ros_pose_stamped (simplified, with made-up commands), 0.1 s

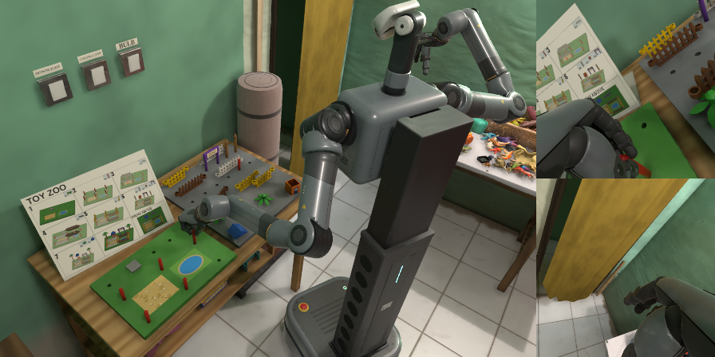R 359 -451 485, 0 -1 -100, 92 -39 0, 96, tips 17 -13 122, 29 106 123, 6 107 125, -18 107 121. L 281 545 82, 4 4 -100, -88 -48 -5, 2, tips 17 -37 123, 24 -54 124, 6 -57 124, -14 -43 57. Base. Camera -659 782 1107, 67 -38 -64, -47 -88 3
right_pose: {position: {x: 0.3593, y: -0.4512, z: 0.4851}, orientation: {x: 0.833, y: 0.553, z: -0.002, w: 0.003}}
right_gripper: {position: 0.0960}
right_thumb: {thumb_x: 0.0169, thumb_y: -0.0127, thumb_z: 0.1219}
right_index: {index_x: 0.0291, index_y: 0.1060, index_z: 0.1235}
right_middle: {middle_x: 0.0056, middle_y: 0.1070, middle_z: 0.1246}
right_ring: {ring_x: -0.0180, ring_y: 0.1068, ring_z: 0.1211}
left_pose: {position: {x: 0.2809, y: 0.5454, z: 0.0821}, orientation: {x: -0.859, y: 0.512, z: -0.006, w: 0.026}}
left_gripper: {position: 0.0021}
left_thumb: {thumb_x: 0.0169, thumb_y: -0.0366, thumb_z: 0.1230}
left_index: {index_x: 0.0241, index_y: -0.0537, index_z: 0.1240}
left_middle: {middle_x: 0.0056, middle_y: -0.0567, middle_z: 0.1243}
left_ring: {ring_x: -0.0136, ring_y: -0.0429, ring_z: 0.0565}
base: {forward: 0.0000, left: 0.0000, turn_left: 0.000}

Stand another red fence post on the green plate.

right_pose: {position: {x: 0.3595, y: -0.4513, z: 0.4850}, orientation: {x: 0.833, y: 0.553, z: -0.002, w: 0.003}}
right_thumb: {thumb_x: 0.0168, thumb_y: -0.0127, thumb_z: 0.1219}
left_pose: {position: {x: 0.2809, y: 0.5454, z: 0.0730}, orientation: {x: -0.859, y: 0.512, z: -0.006, w: 0.026}}
left_gripper: {position: 0.0000}
left_thumb: {thumb_x: 0.0170, thumb_y: -0.0435, thumb_z: 0.1208}
left_index: {index_x: 0.0241, index_y: -0.0517, index_z: 0.1232}
left_middle: {middle_x: 0.0056, middle_y: -0.0510, middle_z: 0.1215}
left_ring: {ring_x: -0.0134, ring_y: -0.0422, ring_z: 0.0562}
